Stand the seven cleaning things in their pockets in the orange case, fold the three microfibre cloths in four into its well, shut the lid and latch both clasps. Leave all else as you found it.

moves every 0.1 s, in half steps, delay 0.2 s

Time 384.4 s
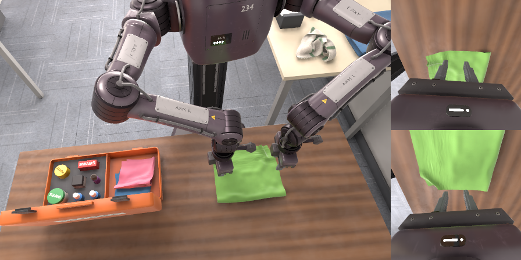C559 R515716339498600500517501401038e451612340 L567716344501600501504500400038e620616384

hold
hold
R499512498499504498500 L499510496500498500500
R500524492499506498500 L499522490498496501500
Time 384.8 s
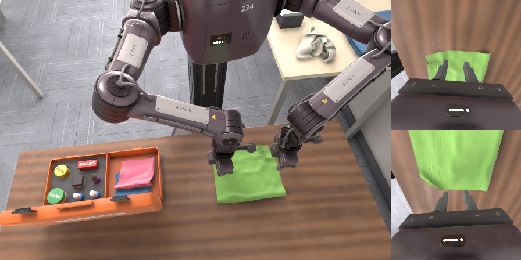C559 R515716339498600500517501401038e451612340 L567716344501600501504500400038e620616384

R499532488499506498500 L501532487498494501500
R501538487499508498500 L502536485498492501500
R501536489 L501534489
R501530496498502499500 L500530494500498500500
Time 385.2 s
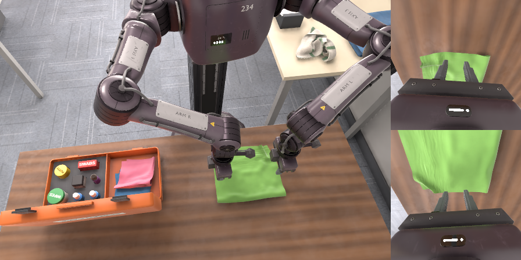C559 R515723336500600500511500401038e452616340 L568723341501600500509500400038e618620383

R500524500e510510499 L500526500e490512494
R501520502 L499518502e493508496
L499508502e495504497
R499502502 L501502502e498502499
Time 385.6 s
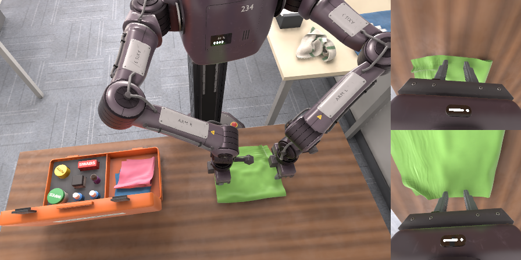C559 R515729335500600499511499401038e453619340 L568729340501600500510500400038e616623382

Le498500499
hold
hold
R501502502 L499502502
